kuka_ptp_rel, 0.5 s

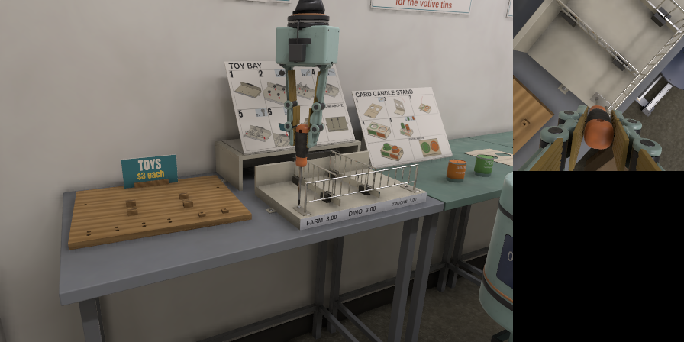R joints 34 20 120 0 40 112, 526 -339 218, 0 0 -100, -55 84 0, 31. Torso joints 126. Base. Camera 1001 391 411, -41 -86 -31, -90 43 0

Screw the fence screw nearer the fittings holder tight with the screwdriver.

PTP_REL {A1 0.15, A2 0.18, A3 -0.30, A4 -0.24, A5 0.20, A6 -43.33}
GRIP(21.9)
